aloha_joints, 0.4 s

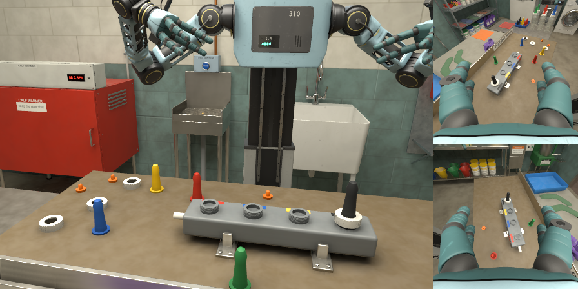R joints 5 52 25 120 -69 88 -132, 415 -250 470, 31 82 -48, 95 -32 6, 112, tips 19 -66 131, 19 66 131, -19 66 131, -19 -66 131. L joints -3 52 28 121 -68 80 -137, 422 252 456, 37 -83 -42, -93 -37 -7, 112, tips 19 66 131, 19 -66 131, -19 -66 131, -19 66 131. Torso joints 914. Base. Camera 1263 -133 493, -95 -7 -32, -7 100 0
[-0.059, 0.903, 0.485, 2.111, -1.188, 1.396, -2.386, 1.00, 0.019, 0.066, 0.131, 0.019, -0.066, 0.131, -0.019, -0.066, 0.131, -0.019, 0.066, 0.131, 0.090, 0.902, 0.435, 2.096, -1.207, 1.533, -2.312, 1.00, 0.019, -0.066, 0.131, 0.019, 0.066, 0.131, -0.019, 0.066, 0.131, -0.019, -0.066, 0.131, 0.914, 0.000, 0.000, 0.000]

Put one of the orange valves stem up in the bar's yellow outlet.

[-0.058, 0.904, 0.485, 2.111, -1.187, 1.396, -2.386, 1.00, 0.019, 0.066, 0.131, 0.019, -0.066, 0.131, -0.019, -0.066, 0.131, -0.019, 0.066, 0.131, 0.213, 1.008, 0.185, 2.117, -1.341, 1.462, -2.099, 1.00, 0.019, -0.066, 0.131, 0.019, 0.066, 0.131, -0.019, 0.066, 0.131, -0.019, -0.066, 0.131, 0.914, 0.000, 0.000, 0.000]
